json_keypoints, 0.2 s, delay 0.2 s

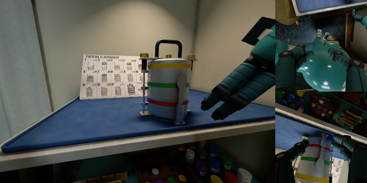R 425 -82 94, 48 33 -81, -75 64 -19, 56, tips 0 -37 145, 12 36 146, -12 36 147. L 208 115 403, 0 -1 -100, 28 -96 1, 32, tips 0 25 145, 12 -24 147, -12 -24 147. Base. Head 16 11. Camera 190 26 152, 94 28 -18, 28 -96 0
{"right": {"points": [366.9, -120.7, 191.9, 453.1, -105.9, 101.4, 396.5, -57.5, 87.2], "thumb": [0.0, -37.1, 145.2], "index": [11.5, 36.0, 146.5], "middle": [-11.5, 35.7, 146.7]}, "left": {"points": [207.7, 115.8, 523.2, 215.4, 90.3, 403.4, 200.8, 140.1, 403.1], "thumb": [0.0, 24.9, 145.1], "index": [11.5, -24.1, 146.6], "middle": [-11.5, -24.0, 146.7]}, "base": [0.0, 0.0, 0.000], "head": [0.287, 0.184]}

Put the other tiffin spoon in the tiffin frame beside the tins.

{"right": {"points": [364.0, -128.6, 188.2, 452.0, -114.9, 98.3, 392.4, -64.0, 83.2], "thumb": [0.0, -39.1, 145.2], "index": [11.5, 38.0, 146.5], "middle": [-11.5, 37.7, 146.7]}, "left": {"points": [207.5, 115.8, 523.4, 215.1, 90.3, 403.5, 200.6, 140.2, 403.2], "thumb": [0.0, 25.0, 145.1], "index": [11.5, -24.6, 146.5], "middle": [-11.5, -23.9, 146.8]}, "base": [0.3, -0.1, 0.000]}
